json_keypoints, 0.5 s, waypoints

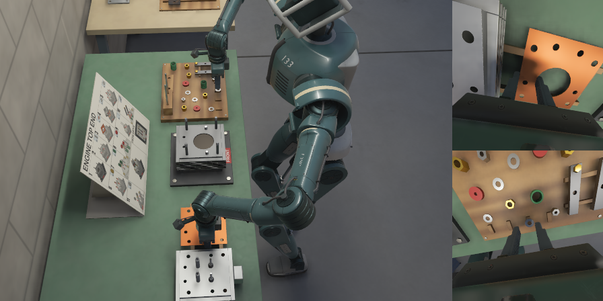R 313 -266 54, 0 0 -100, 1 -100 0, 32. L 375 389 6, -1 0 -100, 0 -100 0, 34. Base. Camera 367 1119 1382, -4 -62 -79, -100 6 1
{"right": {"points": [312.7, -266.6, 173.6, 312.6, -240.5, 53.6, 312.9, -292.1, 53.5]}, "left": {"points": [375.6, 389.5, 125.6, 374.9, 362.1, 5.7, 374.8, 415.7, 5.5]}, "base": [0.0, 0.0, 0.000]}

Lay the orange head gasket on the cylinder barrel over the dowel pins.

{"right": {"points": [311.5, -271.0, 168.6, 311.4, -245.4, 48.5, 311.6, -297.0, 48.6]}, "left": {"points": [375.7, 389.4, 130.6, 375.0, 365.0, 10.7, 374.9, 412.8, 10.5]}}
